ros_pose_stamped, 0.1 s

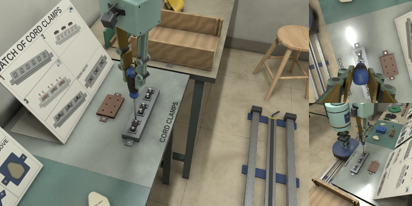R 623 -531 218, 0 0 -100, 92 -40 0, 32. Camera 394 28 726, 21 -67 -71, -96 -29 0
pose: {position: {x: 0.6232, y: -0.5306, z: 0.2180}, orientation: {x: 0.835, y: 0.550, z: 0.000, w: 0.001}}
gripper: {position: 0.0319}

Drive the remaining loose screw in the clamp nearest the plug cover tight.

pose: {position: {x: 0.6241, y: -0.5311, z: 0.2137}, orientation: {x: 0.788, y: 0.615, z: 0.000, w: 0.000}}
gripper: {position: 0.0000}
